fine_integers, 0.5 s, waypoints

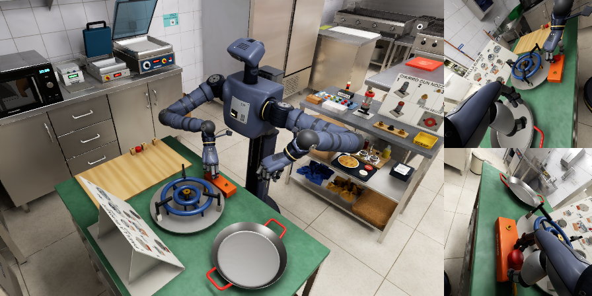R 382 95 919, 0 1 -100, 58 82 1, 45, tips 15 17 124, 24 76 126, 6 77 125, -10 41 61, -22 39 56. L 389 417 1098, 0 0 -100, -71 71 -1, 27, tips 14 -26 124, 24 -67 125, 6 -68 125, -10 -40 66, -21 -40 59. Base. Camera 1079 863 1819, -57 -58 -59, -72 69 2
38242,9460,91862,-9514,-29930,-177,4488,1523,1691,12412,2417,7648,12552,611,7710,12545,-1002,4069,6105,-2166,3933,5613,38869,41724,109817,-12041,28996,-94,2683,1446,-2569,12386,2374,-6745,12520,631,-6759,12496,-984,-4035,6583,-2100,-3960,5915,0,0,0

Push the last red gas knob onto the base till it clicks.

39790,4838,95976,-8638,-30198,-174,4487,1560,1638,12409,2419,7616,12553,609,7684,12545,-1002,4046,6592,-2140,3927,5937,38869,41729,109807,-12041,28995,-91,2637,1452,-2533,12385,2372,-6749,12518,630,-6764,12493,-989,-4074,6568,-2075,-3963,5926,1,-1,0
